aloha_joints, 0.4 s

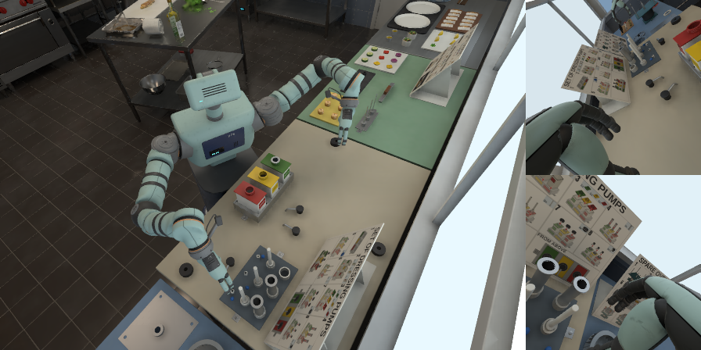R joints 91 49 -33 71 94 -112 61, 680 -220 213, -2 0 -100, 99 11 -2, 56, tips 13 5 105, 20 73 105, 5 74 105. L joints 95 121 -59 112 152 -83 8, 412 380 251, 0 0 -100, -82 58 0, 46, tips 13 -10 104, 20 -68 106, 5 -68 105. Torso joints 168. Base. Camera 1020 -205 1019, -59 24 -77, 45 89 -7
[1.649, 2.117, -1.022, 1.963, 2.649, -1.449, 0.146, 0.57, 0.013, -0.010, 0.104, 0.020, -0.068, 0.106, 0.005, -0.068, 0.105, 1.592, 0.856, -0.570, 1.243, 1.649, -1.946, 1.059, 0.69, 0.013, 0.005, 0.105, 0.020, 0.073, 0.105, 0.005, 0.074, 0.105, 0.168, 0.000, 0.000, 0.000]

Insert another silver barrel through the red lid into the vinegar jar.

[1.650, 2.119, -1.022, 1.965, 2.651, -1.448, 0.146, 0.57, 0.013, -0.010, 0.104, 0.020, -0.069, 0.106, 0.005, -0.068, 0.105, 1.717, 0.609, -0.662, 0.853, 1.371, -1.733, 1.004, 0.70, 0.013, 0.005, 0.105, 0.020, 0.073, 0.105, 0.005, 0.074, 0.105, 0.168, 0.000, 0.000, 0.000]
